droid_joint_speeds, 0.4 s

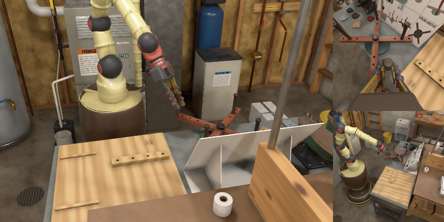R joints -6 -20 31 113 24 30 -42, 530 108 164, 45 25 -85, 49 -87 1, 15. Torso joints 42. Base. Camera 1447 -495 793, -73 44 -52, 51 86 1

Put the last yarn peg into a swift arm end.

[-0.28, 0.05, 0.12, -0.04, 0.18, -0.08, -0.24, 0.93, 0.000, 0.000, 0.000, 0.000]
